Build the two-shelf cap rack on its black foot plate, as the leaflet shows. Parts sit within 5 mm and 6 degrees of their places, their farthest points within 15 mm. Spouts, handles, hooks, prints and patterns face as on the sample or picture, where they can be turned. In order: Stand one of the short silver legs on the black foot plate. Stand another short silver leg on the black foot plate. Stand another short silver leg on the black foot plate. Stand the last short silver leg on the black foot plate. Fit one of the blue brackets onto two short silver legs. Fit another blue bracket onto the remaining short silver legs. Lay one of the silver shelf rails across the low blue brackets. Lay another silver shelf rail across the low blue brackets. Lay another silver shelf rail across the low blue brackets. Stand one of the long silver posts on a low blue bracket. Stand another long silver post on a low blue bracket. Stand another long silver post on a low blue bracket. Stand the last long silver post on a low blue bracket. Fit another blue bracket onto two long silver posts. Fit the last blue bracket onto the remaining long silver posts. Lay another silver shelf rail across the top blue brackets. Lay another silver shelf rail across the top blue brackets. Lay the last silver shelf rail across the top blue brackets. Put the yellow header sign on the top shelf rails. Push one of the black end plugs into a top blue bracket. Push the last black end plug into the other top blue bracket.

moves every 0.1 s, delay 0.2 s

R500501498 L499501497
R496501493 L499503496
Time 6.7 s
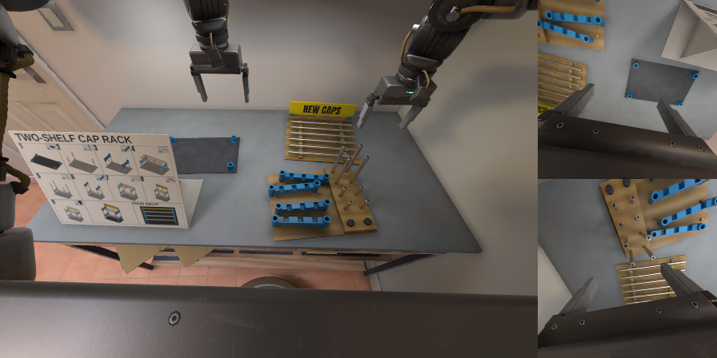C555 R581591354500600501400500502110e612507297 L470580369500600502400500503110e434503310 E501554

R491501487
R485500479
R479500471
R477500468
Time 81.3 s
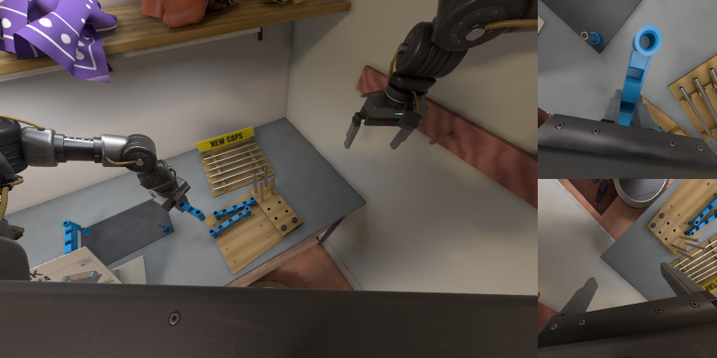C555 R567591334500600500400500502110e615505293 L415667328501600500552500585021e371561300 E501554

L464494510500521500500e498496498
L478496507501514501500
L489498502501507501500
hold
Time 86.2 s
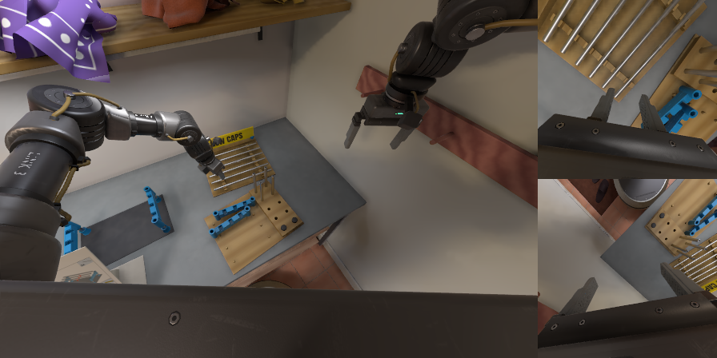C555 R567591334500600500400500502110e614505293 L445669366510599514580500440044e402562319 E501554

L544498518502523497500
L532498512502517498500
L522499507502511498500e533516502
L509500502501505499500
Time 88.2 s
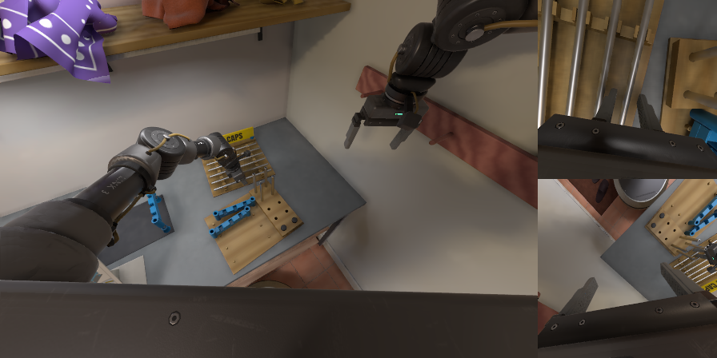C555 R567592334500600500400500502110e615505293 L470694377524597511542500409036e433587320 E501554

L499499495500500500500
hold
hold
hold
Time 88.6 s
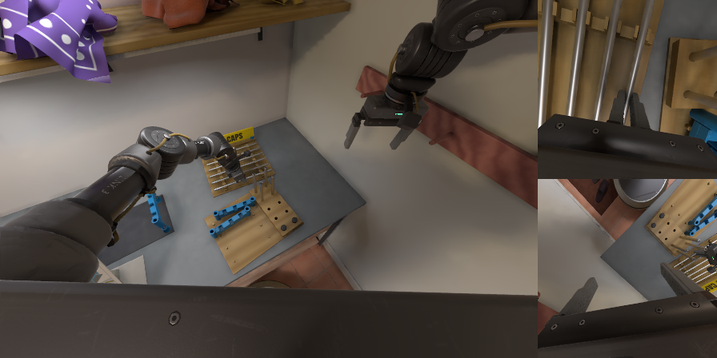C555 R567592334500600500400500502110e614505293 L469694377524597511542500409011e433587320 E501554

hold
L499500495
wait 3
L498490496
L496479495e498494503
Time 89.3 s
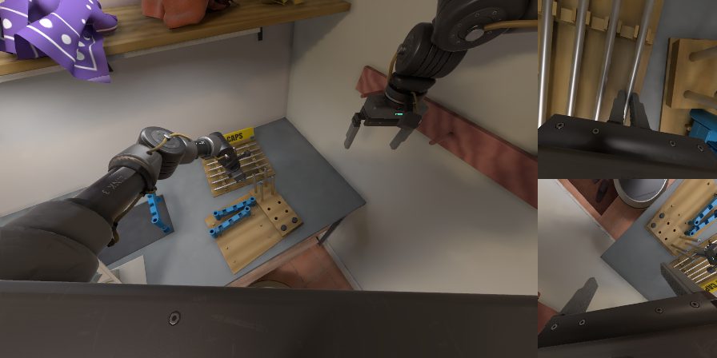C555 R567592334500600500400500502110e614505293 L470694377523597511542500409010e433587320 E501554

L485475491
L472478485500499500500
L458480481500498500500
L448482477
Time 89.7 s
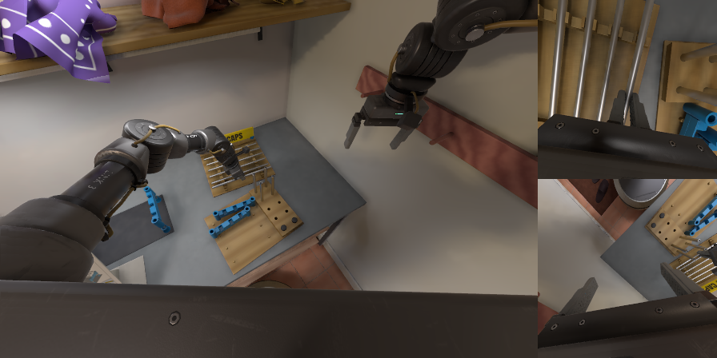C555 R567592334500600500400500502110e614505293 L467687376523597511542500409010e425581321 E501554

L444484475499498500500
L444485475
L444484475500498500500
L445483475
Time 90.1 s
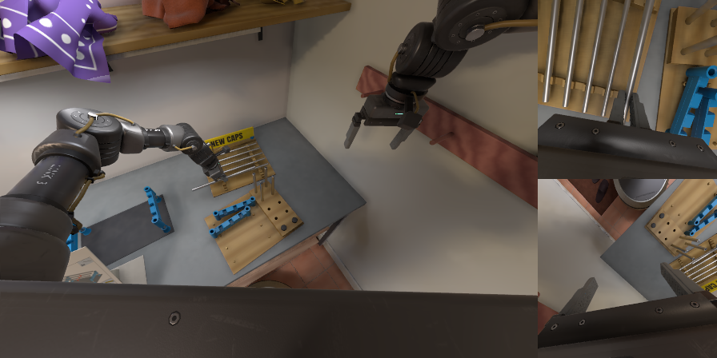C555 R567591334500600500400500502110e615505293 L447679368523597512544500410010e401572317 E501554

L445485474500498500500
L444487475
L444491475499498500500
L443493474499498500500e472500474
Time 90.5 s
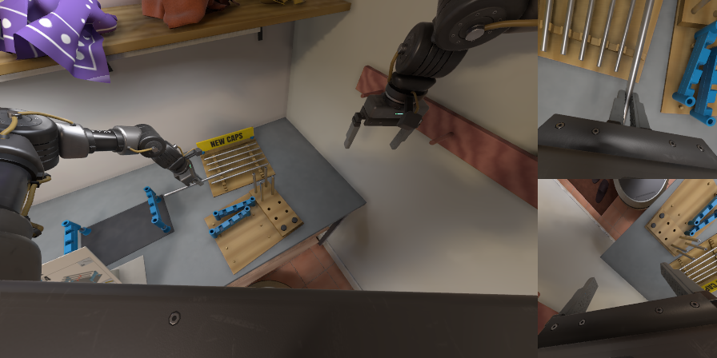C555 R567591334500600500400500502110e615505293 L423672358523596513547501412010e379565305 E501554

L443495474500498500500
L443495474
L444496475500498500500
L444497475
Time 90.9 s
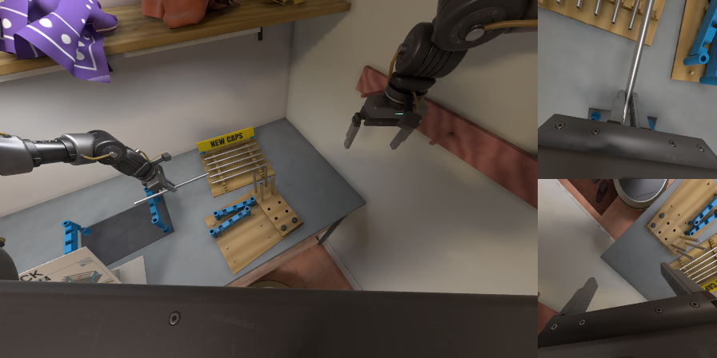C555 R567592334500600500400500502110e615505293 L398669347523596513549500413010e362562289 E501554

L449499476500498501500e489504482
L455500479500498501500e493505487
L466500484e498504495
L478500489
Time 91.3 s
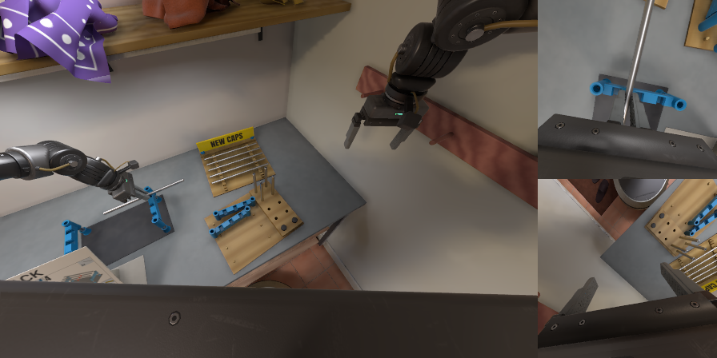C555 R567592334500600500400500502110e615505293 L378667339523596514551500414010e353561275 E501554

L490501494
L498501498
hold
hold
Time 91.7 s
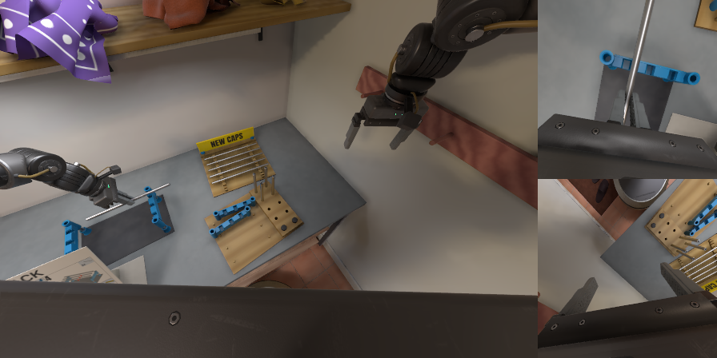C555 R567592334500600501400500502110e615505293 L364668333522596514552500415010e350562269 E501554

L490501494
L479503489
L470504484500499500500
L465505482
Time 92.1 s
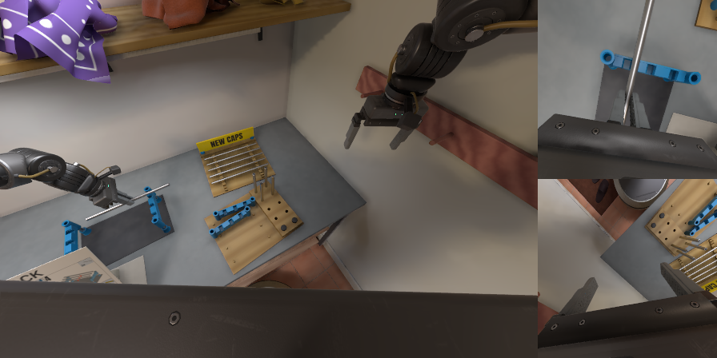C555 R567592334500600500400500502110e615505293 L364668333522597514552500415010e350562269 E501554

L465507482
L470509485499500500500
L483512491
L495515495
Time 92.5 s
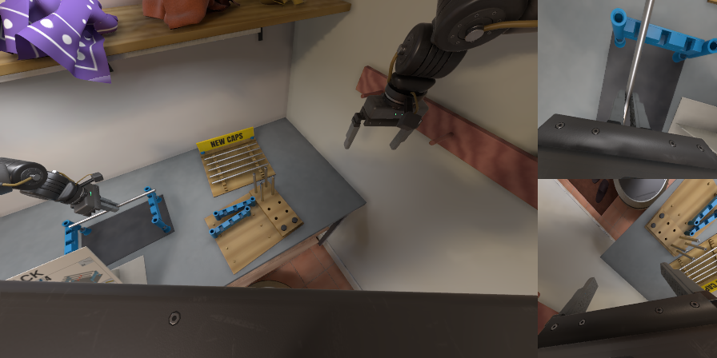C555 R567592334500600501400500502110e615505293 L349670326522597514553500415010e348563265 E501554

L500514498
L501512499
L500511498
L499511497
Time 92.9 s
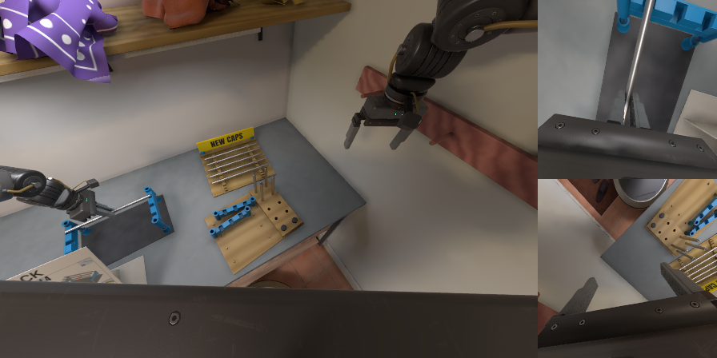C555 R567592334500600500400500502110e615505293 L344676324522597513553499415010e349566266 E501554

L500505498
L501501498
hold
L500501499
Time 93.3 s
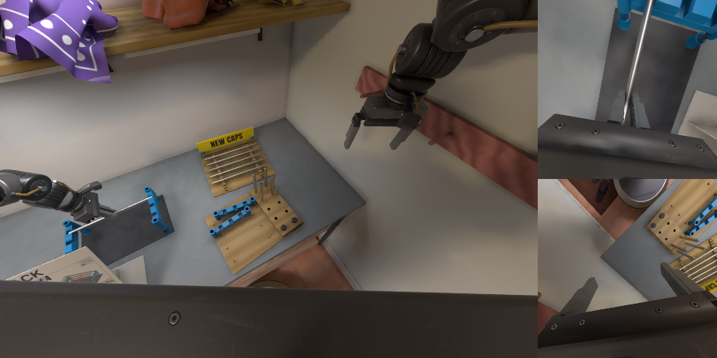C555 R567592335500600501400500502110e614505293 L343679324522597513553500415010e350568268 E501554

hold
hold
L500501498500500500523
hold
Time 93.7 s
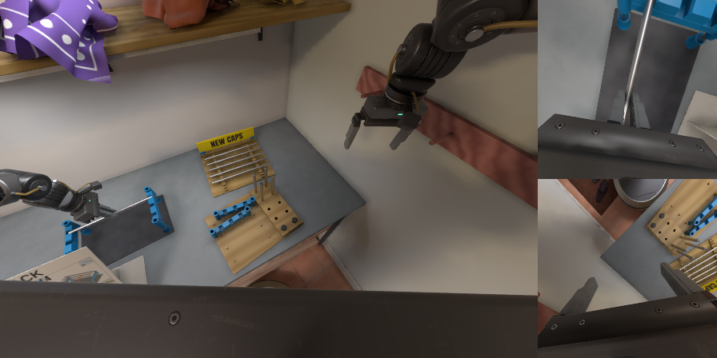C555 R567592334500600500400500502110e615505293 L344679324522597513553500415010e350568268 E501554

hold
hold
L501497498
L501486498
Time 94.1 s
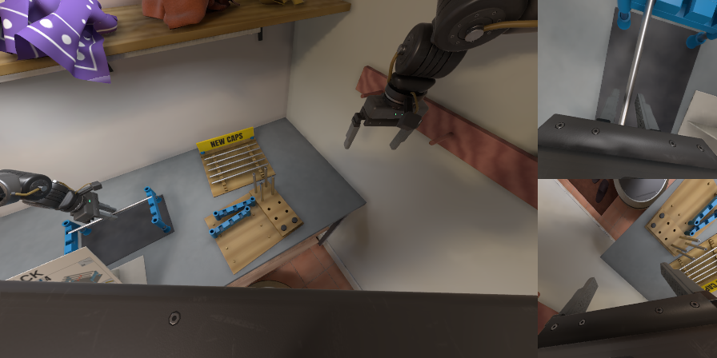C555 R567592334500600500400500502110e615505293 L344679324522597513553499415033e350568268 E501554

L504476500500500500511
L519474508501500501500
L537478517502501501500
L550486524502502501500
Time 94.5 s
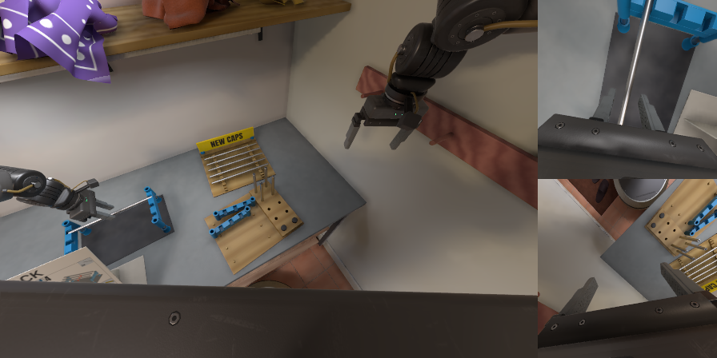C555 R567592334500600500400500502110e615505293 L344675324522597513553500415040e349565265 E501554

L556495528502502501500e516499537
L559500530502502501500
L560500530502502501500
L559500528503501501500
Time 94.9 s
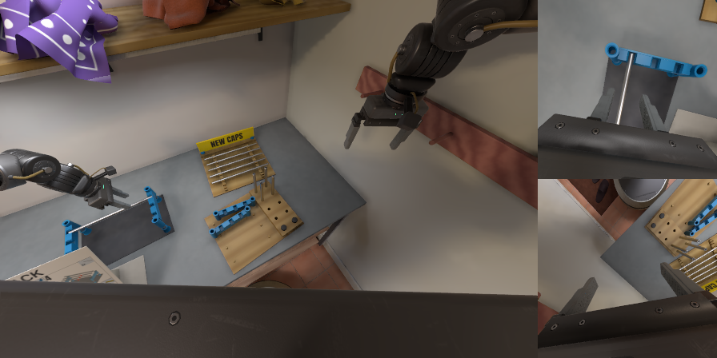C555 R567592335500600501400500502110e615505293 L360667333521597515551503414044e350562269 E501554

L560500528503501501500
L559501528503502501500
L560501529503502501500
L559501529502502502500
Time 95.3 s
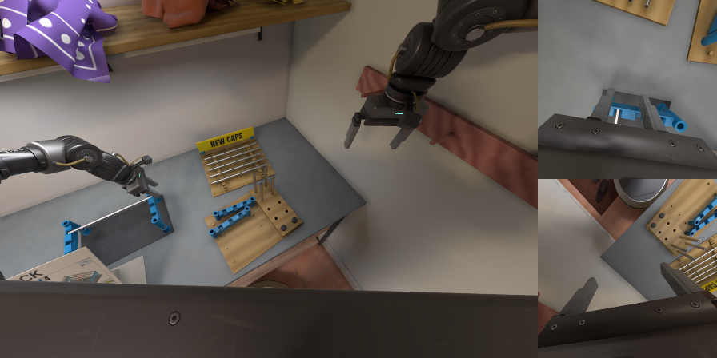C555 R567591334500600500400500502110e615505293 L389667347519596519549507413044e358563283 E501554

L559501529502501502500
L559500529503501501500e551507543
L558500528503502501500
L558500528503502501500
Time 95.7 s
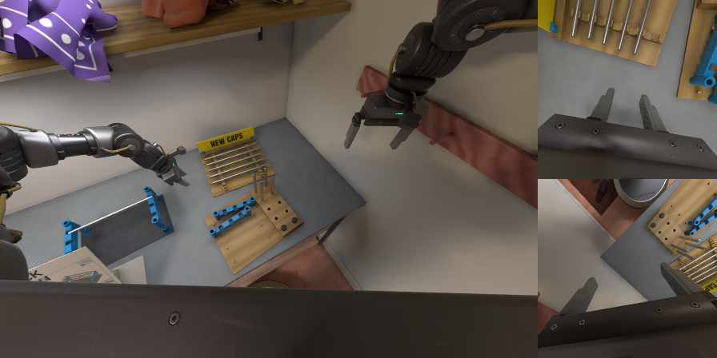C555 R567591334500600500400500502110e615505293 L415667361517596521546511412044e372566300 E501554

L559500528503502501500
L559501528503502501500
L559501528503501501500
L555500525503501502500
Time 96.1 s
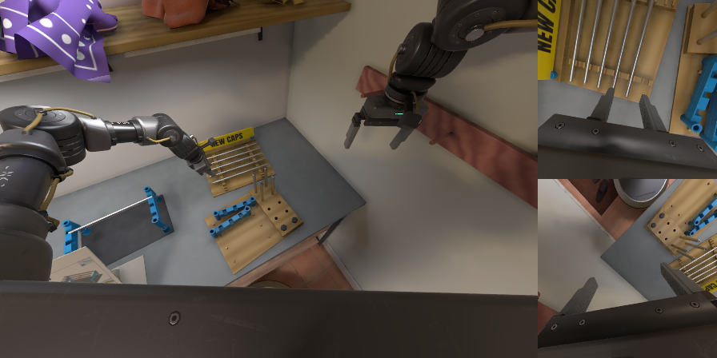C555 R567592334500600501400500502110e615505293 L440668374517595525544515411044e393568314 E501554

L549499522
L536500515502501501500
L522500508
L509500502
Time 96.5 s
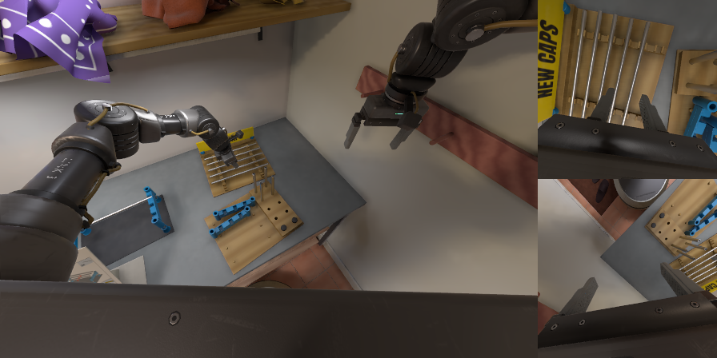C555 R567592334500600500400500502110e614505293 L463668386515595527542519411044e417571322 E501554

L502500499
hold
hold
L497512494500500500491
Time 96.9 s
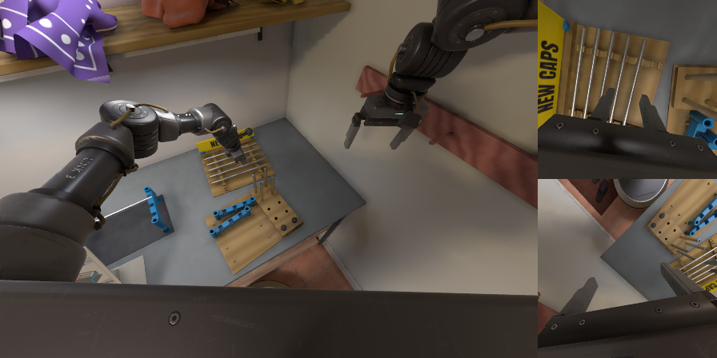C555 R567592334500600500400500502110e614505293 L470668390515595528541520411044e425572323 E501554

L494525492
L491536489501501500500
L490541489
L491540492
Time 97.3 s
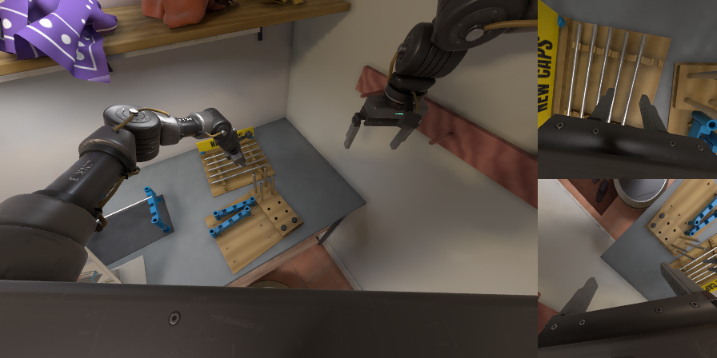C555 R567592334500600500400500502110e614505293 L469673389515595528541520411044e425575323 E501554

L494532496
L497524497
L498518498
L498510497500500501500
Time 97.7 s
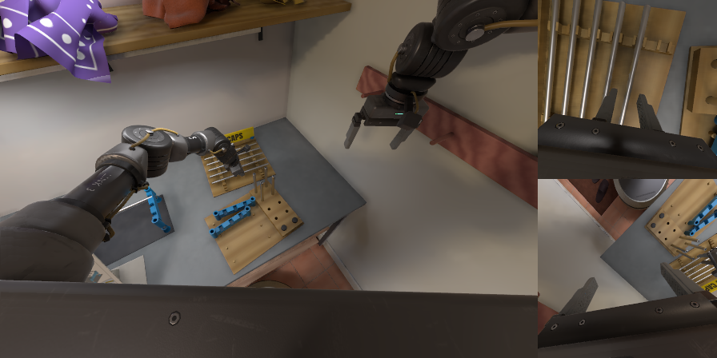C555 R567591334500600500400500502110e615505293 L466689387516594529540520411035e428587320 E501554

hold
hold
L498499494500499500465
hold
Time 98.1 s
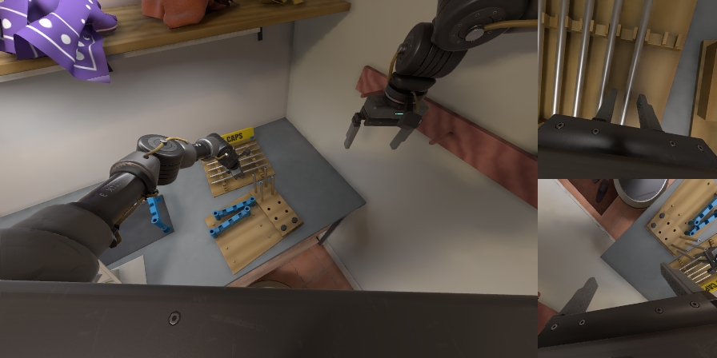C555 R567592334500600500400500502110e614505293 L465694388515595529540521411035e432591318 E501554

hold
hold
hold
hold
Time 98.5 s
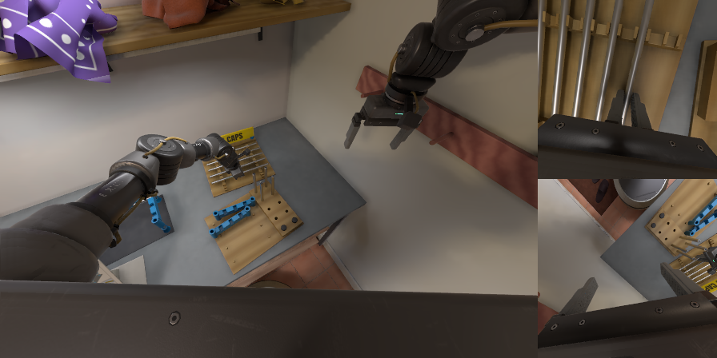C555 R567592334500600500400500502110e615505293 L465694388515594529541521411011e432591318 E501554

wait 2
L499489496
L497479495
L486474489
L475476481499500499500
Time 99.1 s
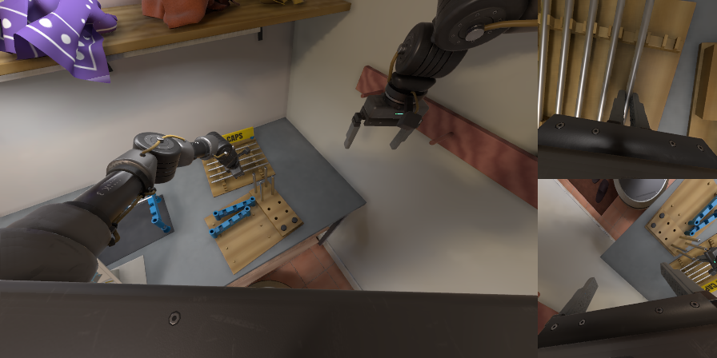C555 R567592334500600500400500502110e615505293 L465693388515594529541521411010e431590319 E501554

L462479474498499499500
L452483468497498499500
L448485466496498498500
L449485466496498498500
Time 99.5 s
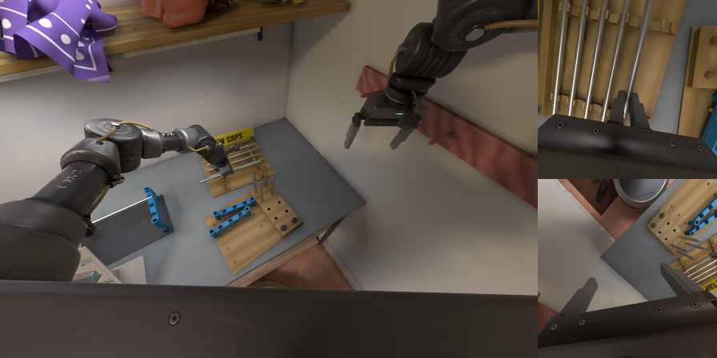C555 R567592334500600500400500502110e615505293 L453681380516595528542519411010e412580319 E501554

L449484465497498499500
L449484466497498499500
L448486466497499498500
L447487465497499498500e465486475
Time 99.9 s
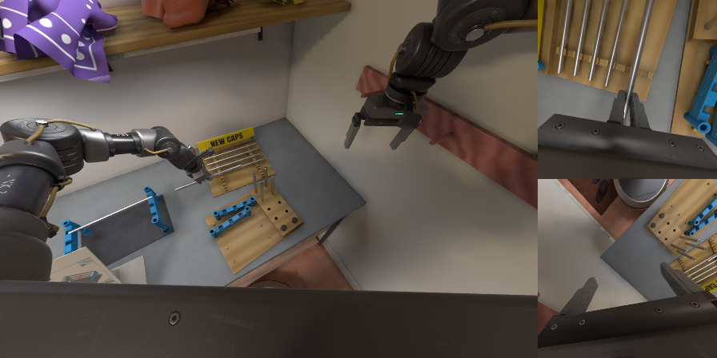C555 R567592334500600500400500502110e615505293 L431674366517595525545515412010e387572310 E501554

L447491465496498499500
L448495465496498499500
L448498465497498498500
L448498465497498498500
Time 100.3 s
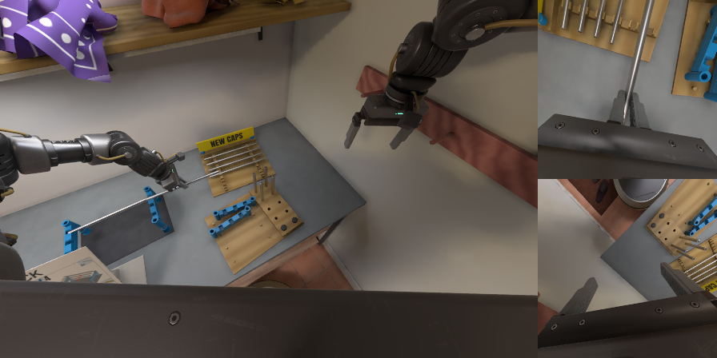C555 R567591334500600500400500502110e615505293 L409669352519596520548509413010e368565295 E501554

L447498465497498499500
L448497466497498499500
L452497468497498499500
L459498472498498499500
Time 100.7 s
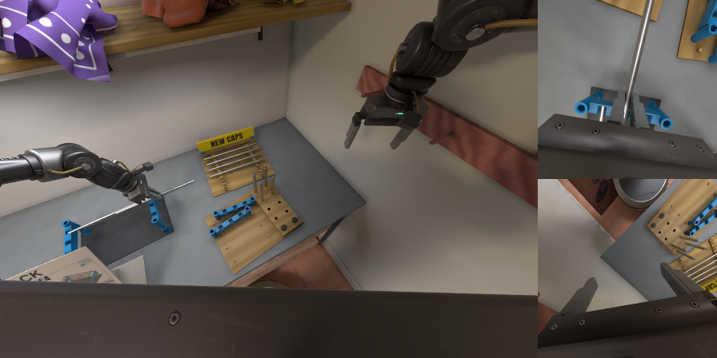C555 R567591334500600500400500502110e615505293 L386668337521596517550504414010e354563278 E501554

L469499479498499499500
L480499486
L491499493
L497500497
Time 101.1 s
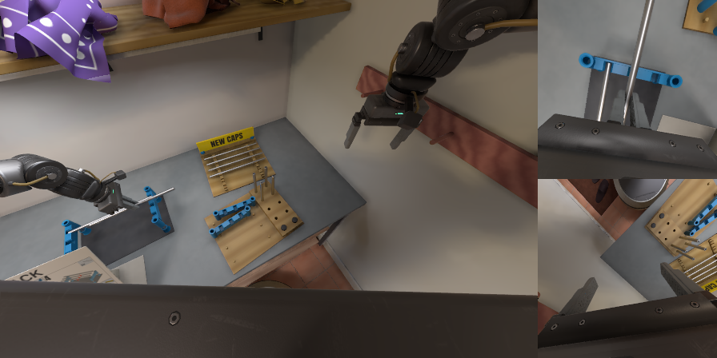C555 R567591334500600501400500502110e615505293 L370667327522596514552501415010e348561265 E501554

hold
hold
L491502492
L481504485
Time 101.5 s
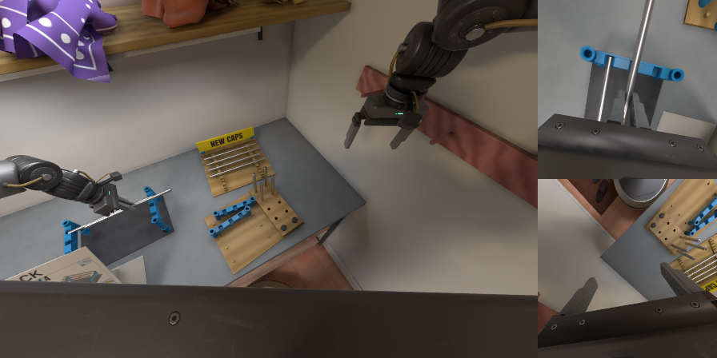C555 R567591334500600500400500502110e615505293 L369667326522597514552500415010e347561263 E501554

L472505480
L467506477500499500500
L468508477
L472509480
